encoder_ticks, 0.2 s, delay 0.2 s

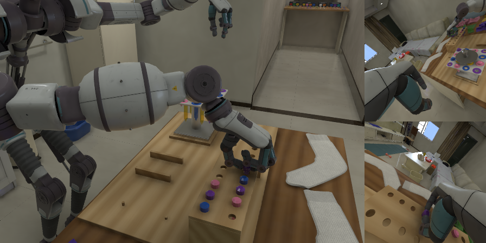R joints 104 31 -73 71 52 -63 38, 984 -159 135, 3 0 -100, 100 7 3, 6, tips 24 38 132, 27 74 135, 9 53 88. L joints 84 78 -32 105 90 -77 -2, 672 483 346, 1 0 -100, -91 42 -1, 17, tips 22 -32 153, 23 -85 155, 9 -54 93. Torso joints 410. Base. Camera 1095 -751 571, -39 80 -45, 90 44 -1
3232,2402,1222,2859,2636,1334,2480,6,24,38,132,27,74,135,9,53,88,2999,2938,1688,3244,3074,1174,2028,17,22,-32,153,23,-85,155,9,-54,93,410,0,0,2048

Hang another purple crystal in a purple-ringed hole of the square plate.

3287,2413,1233,2886,2688,1285,2447,0,24,44,131,28,68,133,9,53,81,3000,2937,1688,3243,3073,1173,2028,17,22,-32,153,23,-85,155,9,-54,93,410,0,0,2048
